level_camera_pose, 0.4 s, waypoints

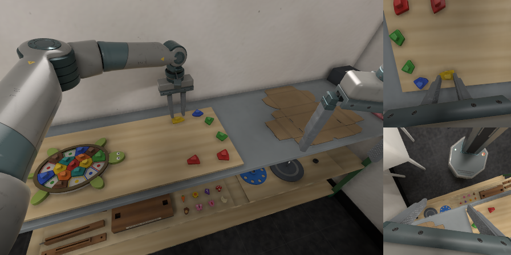R 314 312 246, 0 100 0, -98 0 20, 128. L -62 518 605, -1 100 -1, -95 -1 -32, 38. Base. Camera 574, 0 71 71, 100 0 0
R578578311500600500402500520128 L485630401499600499405499468038 B500500500

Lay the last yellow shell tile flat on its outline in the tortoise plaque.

L485635401500600500405500469038
